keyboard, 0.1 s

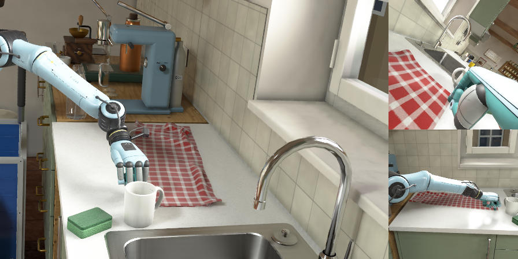R -73 696 1338, 18 93 -33, 43 -38 -82, 0, tips 25 52 96, 20 58 149, 7 52 88, -12 48 79, -26 46 71. Camera 711, 4 34 94, 99 -11 0

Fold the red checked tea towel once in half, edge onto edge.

> a1 r9 w1
